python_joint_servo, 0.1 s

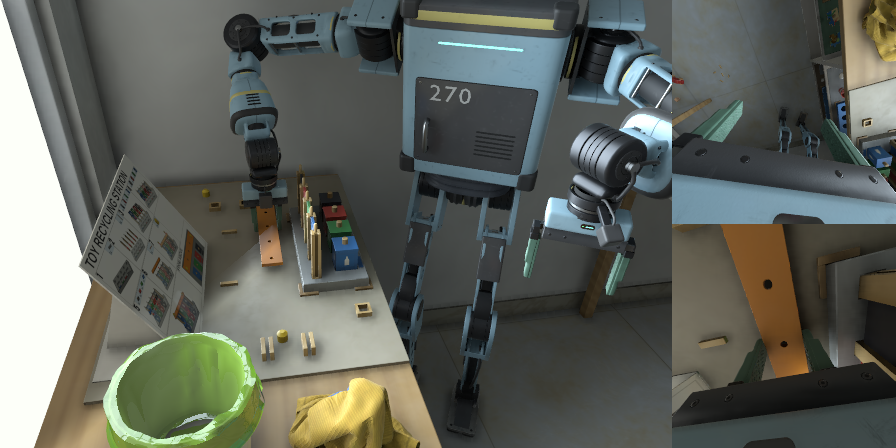R joints 69 87 -103 115 -118 48 9, 247 -463 33, 0 0 -100, -51 86 1, 49. L joints 92 37 -74 87 80 -98 47, 535 227 269, 0 0 -100, 0 -100 0, 110. Torso joints 488. Base. Camera 1264 110 771, -79 -30 -54, -35 94 1
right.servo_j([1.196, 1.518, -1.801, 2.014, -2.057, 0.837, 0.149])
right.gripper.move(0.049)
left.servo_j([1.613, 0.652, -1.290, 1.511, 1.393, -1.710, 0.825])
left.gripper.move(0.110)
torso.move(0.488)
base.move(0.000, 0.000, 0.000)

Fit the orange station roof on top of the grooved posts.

right.servo_j([1.232, 1.557, -1.751, 2.094, -2.024, 0.927, 0.159])
right.gripper.move(0.039)
